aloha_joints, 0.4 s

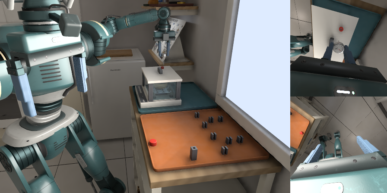R joints 140 52 -110 114 -55 97 -121, 356 -217 342, 0 0 -100, 0 -100 0, 110. L joints 77 120 -66 102 99 -101 -68, 194 604 246, 1 0 -100, 79 61 1, 32. Torso joints 396. Base. Camera 683 -456 501, -46 79 -40, 87 49 -2
[1.348, 2.098, -1.144, 1.789, 1.732, -1.766, -1.184, 0.29, 2.440, 0.910, -1.926, 1.995, -0.963, 1.688, -2.116, 1.00, 0.396, 0.000, 0.000, 0.000]

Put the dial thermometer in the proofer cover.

[1.292, 2.142, -1.171, 1.695, 1.735, -1.708, -1.322, 0.25, 2.440, 0.910, -1.927, 1.994, -0.963, 1.688, -2.117, 1.00, 0.396, 0.000, 0.000, 0.000]
